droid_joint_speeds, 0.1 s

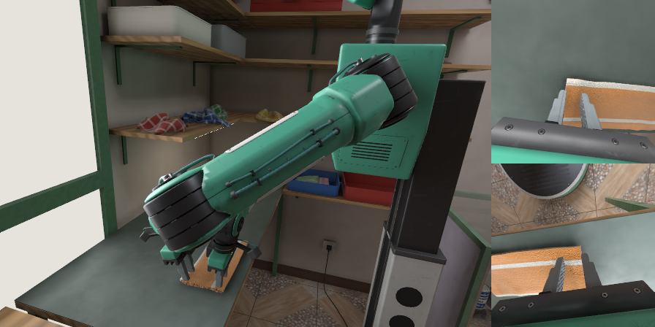R joints 45 -16 -94 68 41 -91 87, 389 213 847, 10 -15 -98, -3 99 -15, 28. L joints 56 41 -93 89 79 -68 -131, 495 218 838, -22 -13 -97, 4 -99 12, 23. Torso joints 824. Base. Camera 145 830 1387, 28 -92 -28, -95 -31 5

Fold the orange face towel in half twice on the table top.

[-0.02, -0.04, 0.08, -0.16, 0.05, 0.04, -0.15, 0.75, 0.00, 0.08, 0.06, 0.01, 0.14, 0.02, -0.15, 0.74, -0.005, 0.000, 0.000, 0.00]
